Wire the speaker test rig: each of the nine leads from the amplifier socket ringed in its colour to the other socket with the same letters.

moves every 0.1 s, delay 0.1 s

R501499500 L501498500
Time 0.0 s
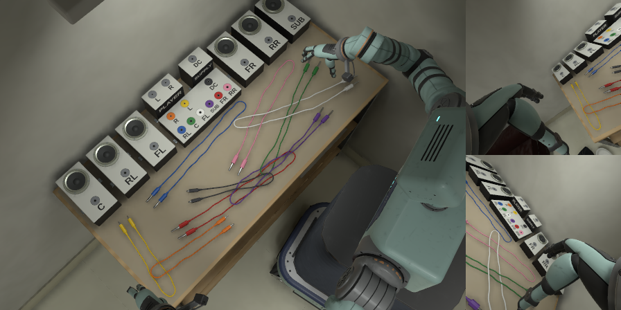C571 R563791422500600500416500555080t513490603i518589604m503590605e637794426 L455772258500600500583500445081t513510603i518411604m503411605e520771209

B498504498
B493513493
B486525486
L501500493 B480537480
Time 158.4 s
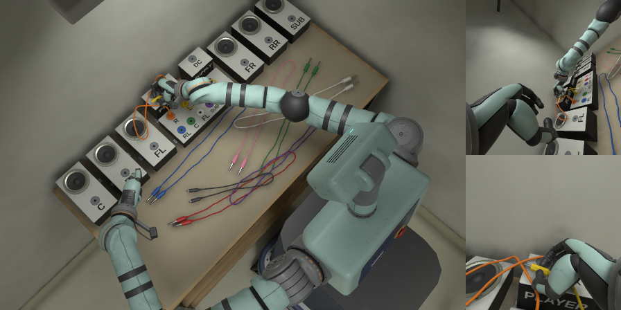C571 R437832417446581478447488584001t515528591i516546593m506537554e546795392 L436800337503587550496550413013t514478590i514443591m505463562e468786233

R503497499m500501498
R503494499
R503488499
R503483499500500499500
R506480498501499498500
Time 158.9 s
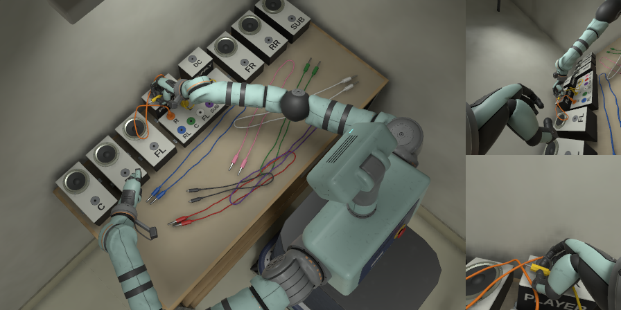C571 R437830417446581478447488584002t515528591i516546593m506538553e546794393 L435800337503587550496550413013t514478590i514443591m505463562e468786233

R510481497503497496500
R514484497504495493500t501513493i502487491
R518487496506493490500t501512494i502487492e506493512
R520489496508492488500e506493512
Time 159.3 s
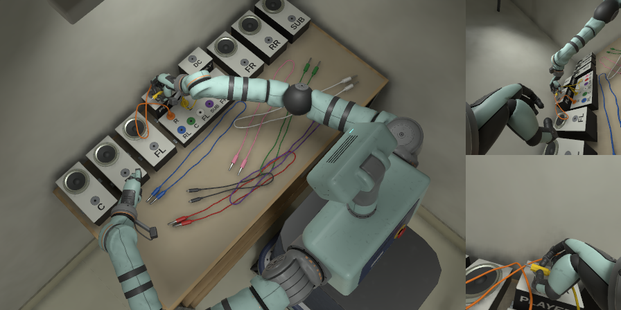C571 R440823417452585479443488582002t515528591i516546593m506538552e549793397 L436800337503587550496550413013t514478590i514443591m505463562e468786233

R521490496508492487500t501514493i503486491
R522492495508492487500t502517491i504484489
R522492495509492488500t502519489i504482487
R522493495510492488500t503521487i505481485
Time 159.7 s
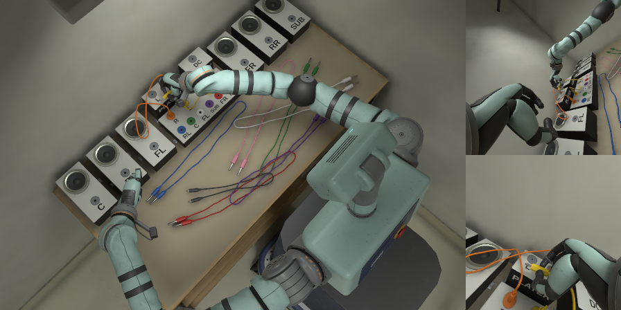C571 R449820415471595486432490573002t515528591i515546593m506538552e552791403 L436800337503587550496550413013t514478590i514443591m505463562e468786233

R521493495511491488500t503523485i505479483
R521495495511491489500t503524484i506478481
R521496495511491489500
R521497495511492490500
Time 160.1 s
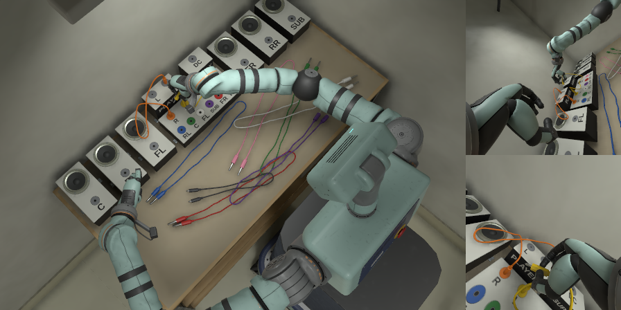C571 R458818413489599500422491562001t515528591i515546593m506538552e555790407 L436800337503587550496550413013t514478590i514443591m505463562e468786233

R522497495512492490500
R522497495512491490500
R521497495512491491500
R521498494513491492500
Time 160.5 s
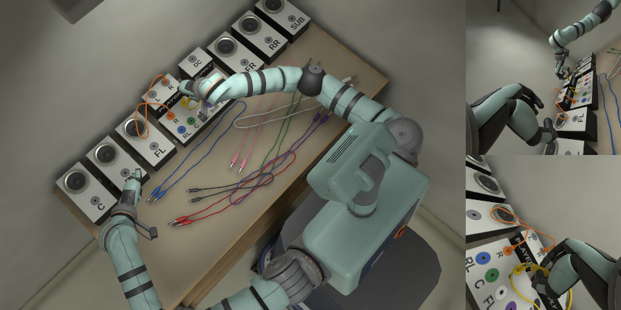C571 R467817412503598518413494549001t515528592i515546593m506538552e558790411 L436800337503587550496550413013t514478590i514443591m505463562e468786233

R522498495513491492500e507497508
R522498495513491492500e508496508
R522498495514492493500 L502498500500500501500
R523498495514492494500
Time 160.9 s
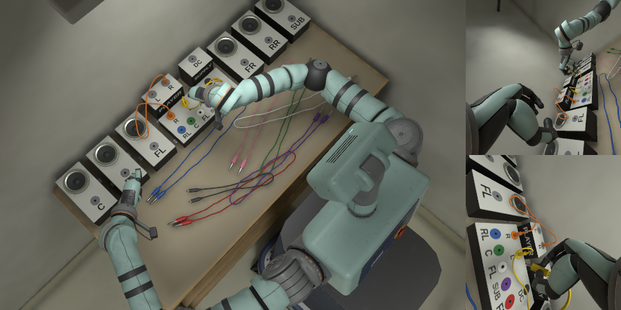C571 R477817410510592539406495535001t515528592i515546593m506538552e562789415 L436800337503587550496550413013t514478590i514443591m505463562e468786233

R522498494513491494500
R520498495513492495500
R517498496511493496500
R513498497508495497500t502522485i505479483
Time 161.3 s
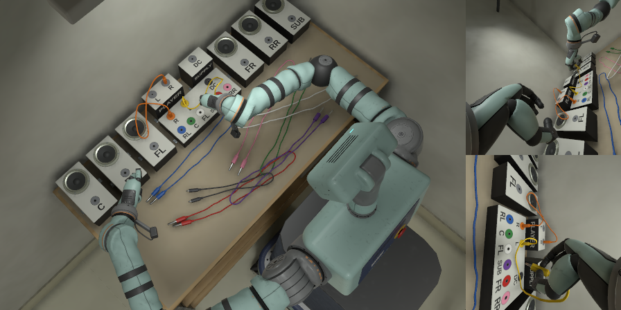C571 R486816409511580559402497522001t515528592i515546593m506538552e566789418 L436800337502587550496550413013t514478590i514443591m505463562e468786233

R508498498505497498500t502519487i505481485
R504499499t501515491i504485489m500501499
Rt501512493i503487492
hold
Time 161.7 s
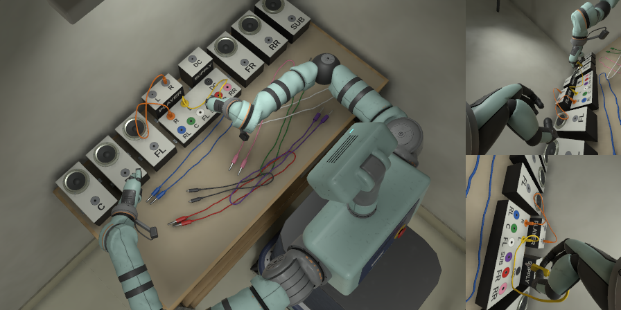C571 R489816408509575566401498516002t515528592i515546593m506538552e568789419 L436800337502587550496550413013t514478590i514443591m505463562e468786233

R502498500t500512493m500500501
B500502500
B500511500
B500526500
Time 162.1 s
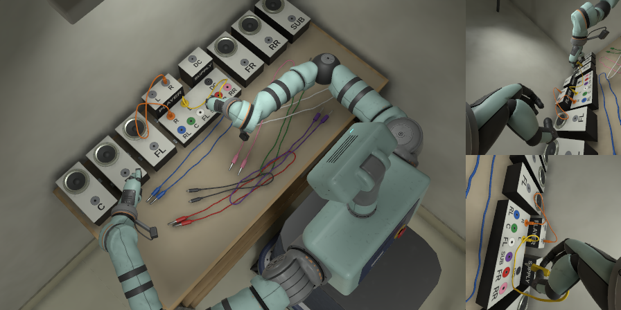C571 R489816408510575565401498516002t515528591i515546593m506538552e568789419 L436800337502587550496550413013t514478590i514443591m505463562e468786233

B500540500
B500549500
B501553500
B501552500
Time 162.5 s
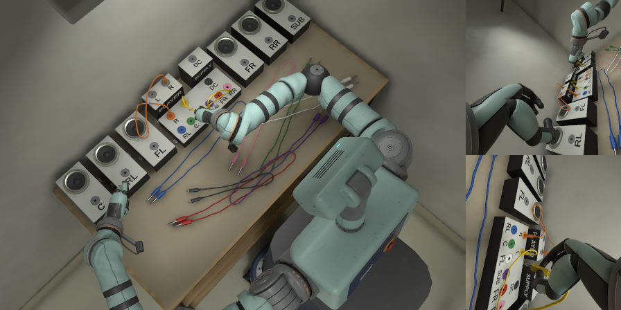C571 R478816397510575565401498516002t515528591i515546593m506538553e557789407 L425800325502587550496550413013t514478590i514443591m505463562e457786221

B500544501
B500531501
B500515500
hold
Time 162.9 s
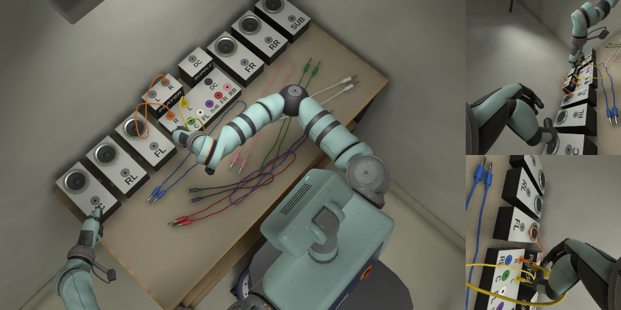C571 R464816382510575566401499516002t515528591i515546593m506538553e544789394 L410801310502586550496550414013t514478590i514443591m505463562e444786207

hold
hold
hold
hold
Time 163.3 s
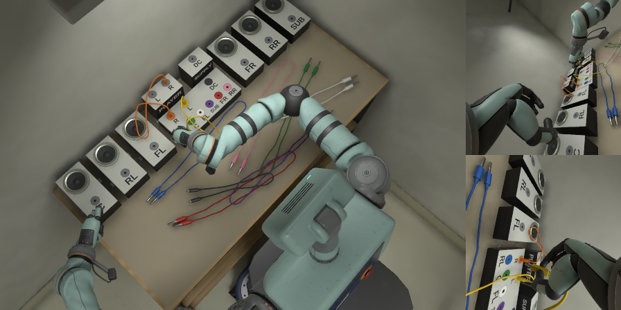C571 R465816383509575565401498516002t515528591i515546593m506538553e543789393 L412800311502587549496549413013t514478590i514443591m505463562e443786207

hold
hold
hold
hold
